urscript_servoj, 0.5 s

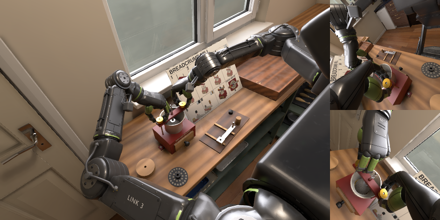R joints 93 35 -91 112 60 -72 63, 494 -60 178, 0 -1 -100, 95 32 -1, 25, tips 15 26 124, 24 66 126, 6 65 125, -11 43 56, -22 42 51. L joints 75 24 -61 73 104 -94 -67, 494 65 179, 1 1 -100, 44 90 1, 24, tips 13 -27 124, 24 -66 125, 6 -65 125, -10 -43 56, -22 -42 51. Torso joints 425. Base. Camera 63 296 682, 62 -38 -69, -62 -77 -13
servoj([1.6169, 0.6160, -1.5833, 1.9591, 1.0414, -1.2523, 1.1061]) # right
rq_move(189) # right
set_thumb([0.015, 0.026, 0.124]) # right
set_index([0.024, 0.066, 0.126]) # right
set_middle([0.006, 0.065, 0.125]) # right
set_ring([-0.011, 0.043, 0.056]) # right
set_little([-0.022, 0.042, 0.051]) # right
servoj([1.3098, 0.4116, -1.0572, 1.2826, 1.8156, -1.6457, -1.1623]) # left
rq_move(190) # left
set_thumb([0.013, -0.027, 0.124]) # left
set_index([0.024, -0.066, 0.125]) # left
set_middle([0.006, -0.065, 0.125]) # left
set_ring([-0.010, -0.043, 0.056]) # left
set_little([-0.022, -0.042, 0.051]) # left
set_torso([0.425])
set_base([0.000, 0.000, 0.0000])

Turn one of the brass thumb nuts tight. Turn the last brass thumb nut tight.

servoj([1.5852, 0.6814, -1.5497, 1.7256, 1.6782, -0.9628, -0.1610]) # right
rq_move(169) # right
set_thumb([0.015, 0.023, 0.124]) # right
set_index([0.024, 0.070, 0.126]) # right
set_middle([0.006, 0.070, 0.125]) # right
set_ring([-0.011, 0.041, 0.062]) # right
set_little([-0.021, 0.040, 0.056]) # right
servoj([1.2518, 0.6330, -1.0890, 1.7322, 1.4574, -1.2507, -0.1804]) # left
rq_move(164) # left
set_thumb([0.015, -0.022, 0.124]) # left
set_index([0.024, -0.071, 0.125]) # left
set_middle([0.006, -0.071, 0.125]) # left
set_ring([-0.010, -0.041, 0.064]) # left
set_little([-0.021, -0.039, 0.056]) # left
set_base([0.000, 0.000, -0.0003])
